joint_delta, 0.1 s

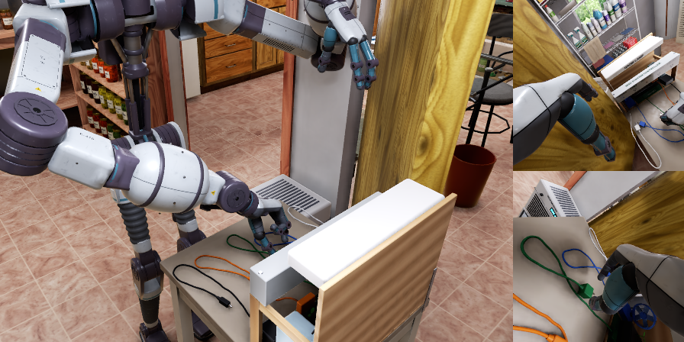R joints 87 26 -120 103 64 -16 -28, 540 108 65, 40 15 -91, -34 94 1, 26, tips 21 26 153, 22 91 155, 8 54 93. L joints 41 58 -5 135 61 -106 42, 499 335 481, 0 0 -100, -100 0 0, 119, tips 21 13 152, 30 -130 154, 6 -130 154. Torso joints 569. Camera 1244 -489 873, -68 51 -53, 60 80 0

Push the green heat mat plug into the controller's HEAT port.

R494489487484508514485493t500505500i500495500m500500500 L501500500500500500500500
